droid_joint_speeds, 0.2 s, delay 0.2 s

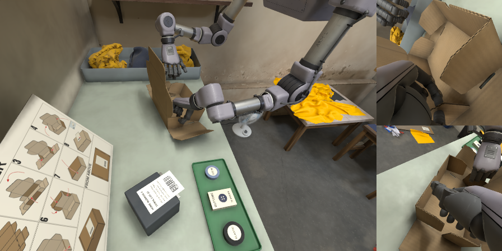R joints 16 13 90 -143 105 93, 441 -198 121, 2 -25 -97, -5 97 -25, 0, tips 64 96 80, 24 81 105, 5 85 111, -14 81 107, -33 71 93. L joints 5 0 82 -141 61 78, 496 84 44, 45 7 -89, -15 99 0, 0, tips 16 -36 108, 21 -49 109, 5 -45 63, -12 -43 56, -28 -41 51. Torso joints 531. Base. Camera 669 618 566, -28 -66 -70, -94 33 7

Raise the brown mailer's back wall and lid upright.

[-0.05, -0.04, -0.25, -0.08, -0.25, -0.17, 1.00, 0.000, 0.000, 0.000, 0.000, 0.000, 0.000, 0.000, 0.000, 0.000, 0.000, 0.000, 0.000, 0.000, 0.000, 0.000, 0.00, 0.00, 0.00, 0.00, 0.00, 0.00, 1.00, 0.000, 0.000, 0.000, 0.000, 0.000, 0.000, 0.000, 0.000, 0.000, 0.000, 0.000, 0.000, 0.000, 0.000, 0.000, 0.000, 0.000, 0.000, 0.00]
